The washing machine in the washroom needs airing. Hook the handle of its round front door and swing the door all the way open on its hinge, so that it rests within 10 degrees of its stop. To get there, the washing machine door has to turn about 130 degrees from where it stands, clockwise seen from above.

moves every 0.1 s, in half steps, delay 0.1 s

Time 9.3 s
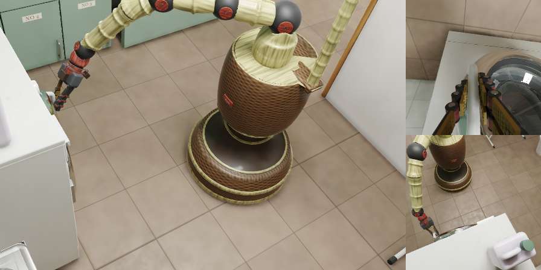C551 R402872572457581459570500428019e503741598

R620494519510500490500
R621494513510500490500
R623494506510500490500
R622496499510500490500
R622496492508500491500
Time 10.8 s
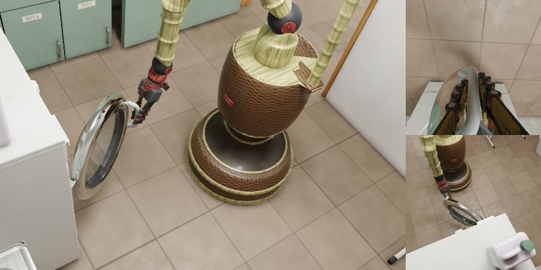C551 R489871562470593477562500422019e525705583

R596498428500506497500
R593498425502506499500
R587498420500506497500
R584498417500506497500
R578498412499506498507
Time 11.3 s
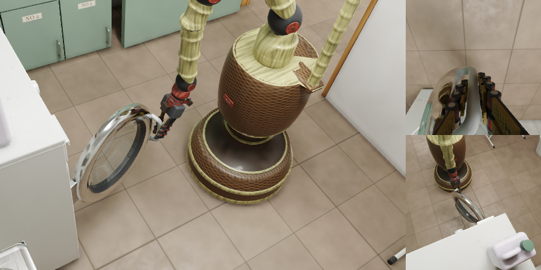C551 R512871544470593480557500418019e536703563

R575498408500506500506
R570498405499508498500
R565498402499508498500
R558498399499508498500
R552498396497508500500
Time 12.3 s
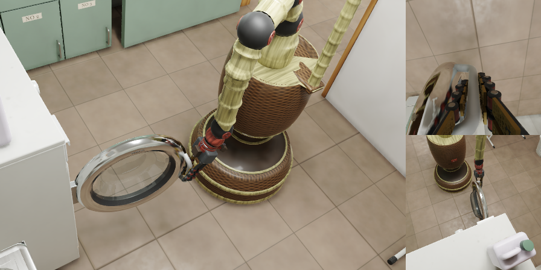C551 R542871493466593485541501409019e570703517

R517498384498512501500
R510498384497512503500
R504498384497512503500e529524446
R495498386497512503500
R491496387498514501500
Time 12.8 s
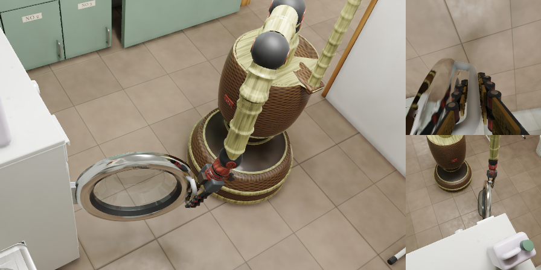C551 R546872464464592489531500405019e580706500

R486496400500512503500
R486496416498510504513
R488496440497508503500
R491496461
R495496481
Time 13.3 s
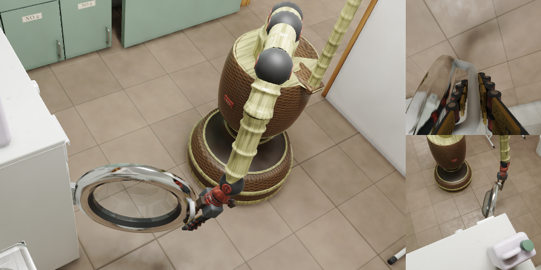C551 R544872442461592492521500402019e583713491

R498496494498500501500
hold
hold
hold
hold
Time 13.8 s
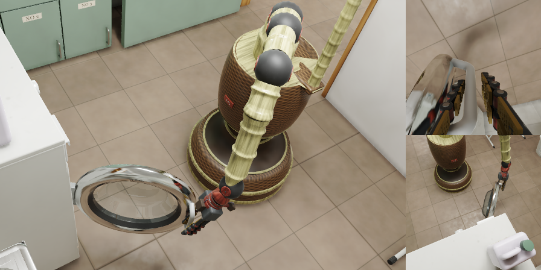C551 R543872440461592491521500402032e583714491

hold
hold
hold
R498496504
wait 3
R506484501
R514466502
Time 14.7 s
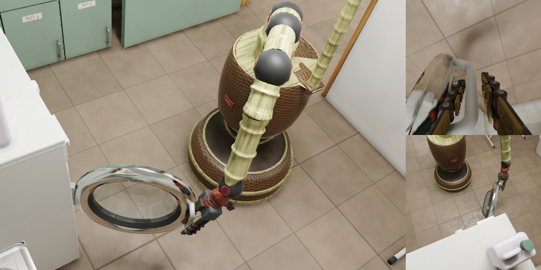C551 R543872440461592491521500402032e583714491

R525438503
R501496504
hold
hold
hold
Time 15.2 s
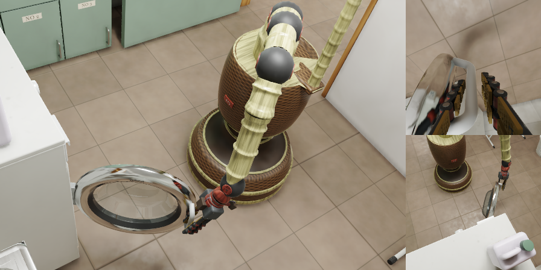C551 R544869440461592491521500402032e584712491

hold
R507498505
R515498506
R523498507
R528494506
R536490510
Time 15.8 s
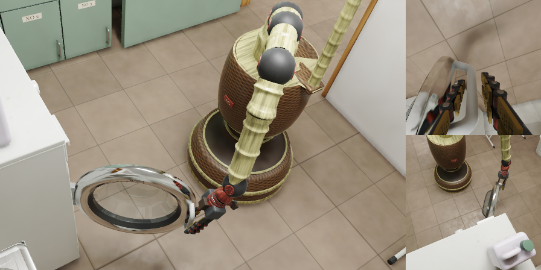C551 R546870441461592491521500402032e585712491

R543480512
R550464514
R556444512
R556424512
R551412513500500500540
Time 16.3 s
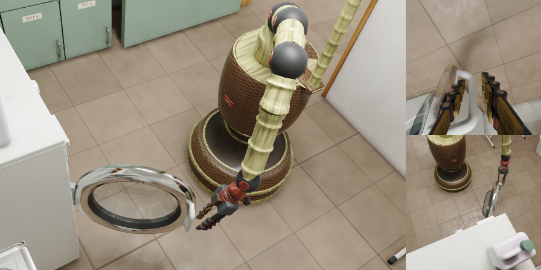C551 R557864443461592491521500402032e593704492

R543408512500500500540
R536412510502500499540
R523430507502500499540
R514448504502502499540
R505474506502502499540
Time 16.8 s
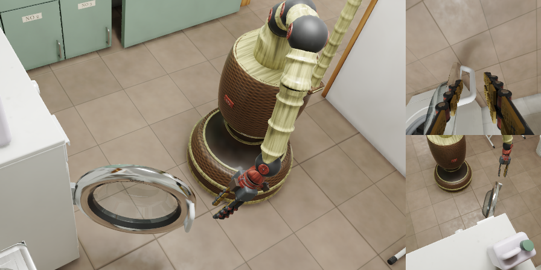C551 R567843445461591490522499402046e601686499

R500486500500500500540
R500498503500500500540
R501498502500500500540
R501496502500500500540
R500496503500500500540
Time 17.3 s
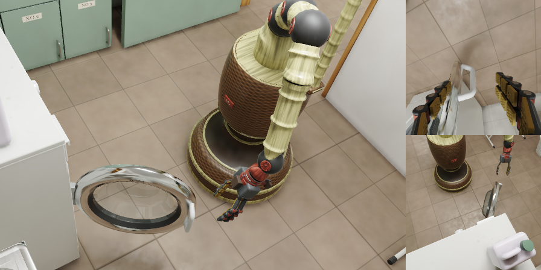C551 R568840445461592491521499402090e602684501

R500496503500500500534
hold
hold
hold
hold
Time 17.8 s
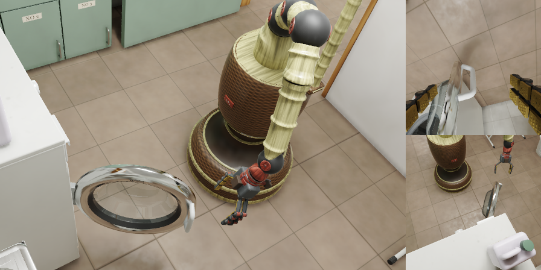C551 R568840446461592491521500402129e602684501

hold
hold
hold
hold
hold
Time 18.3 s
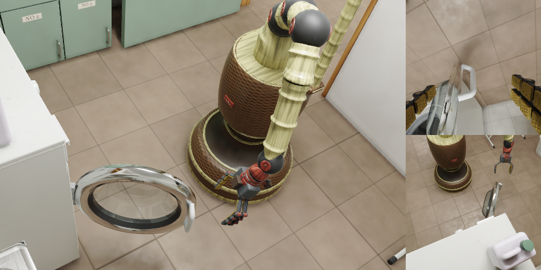C551 R568840446461592491521500402132e602684501

hold
hold
hold
hold
hold
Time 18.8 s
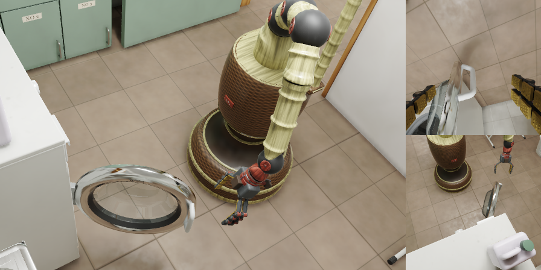C551 R568840446461592491521500402132e602684501

done
